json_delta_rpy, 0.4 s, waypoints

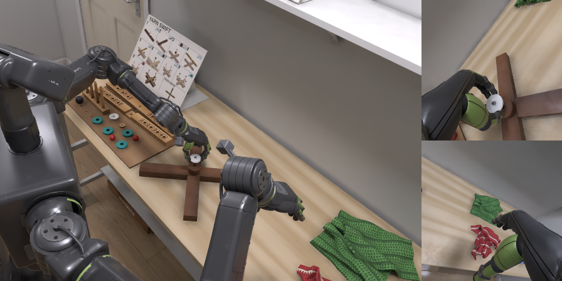R 459 -316 366, 0 0 -100, 100 0 0, 96, tips 15 -12 123, 21 106 124, 4 106 125, -13 107 122, -28 104 102. L 514 139 103, 0 0 -100, -98 17 0, 31, tips 16 -23 124, 24 -69 125, 6 -69 125, -10 -43 56, -22 -42 51. Base. Camera 74 -659 1023, 39 63 -67, 89 -45 9

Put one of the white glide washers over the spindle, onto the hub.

{"right": {"position": {"x": 0.1, "y": 0.3, "z": 0.2}, "rotation": {"roll": 0.0, "pitch": -0.1, "yaw": 0.0}}, "left": {"position": {"x": 0.0, "y": 0.0, "z": -12.0}, "grip": 0.17, "thumb": {"thumb_x": 1.4, "thumb_y": -14.1, "thumb_z": -3.0}, "index": {"index_x": -0.1, "index_y": 6.7, "index_z": -1.1}, "middle": {"middle_x": -0.1, "middle_y": 5.9, "middle_z": -1.9}, "ring": {"ring_x": -0.1, "ring_y": -0.3, "ring_z": -0.1}, "little": {"little_x": 0.4, "little_y": 0.0, "little_z": -0.1}}, "base": {"forward": -0.1, "left": 0.2, "turn_left": 0.0}}
